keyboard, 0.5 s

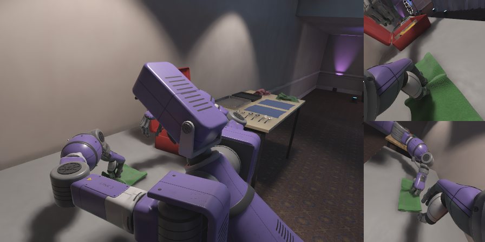R -95 420 1065, -7 100 -4, -86 -8 -50, 30, tips 15 24 124, 21 69 125, 4 69 125, -12 70 122. L -226 582 940, -2 100 -2, -57 -3 -82, 3, tips 15 -34 124, 22 -52 126, 4 -51 126, -13 -47 122. Base. Camera 604, 3 31 95, 100 -9 0

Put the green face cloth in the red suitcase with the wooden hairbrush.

L> a1 r64 s1 i1 x3
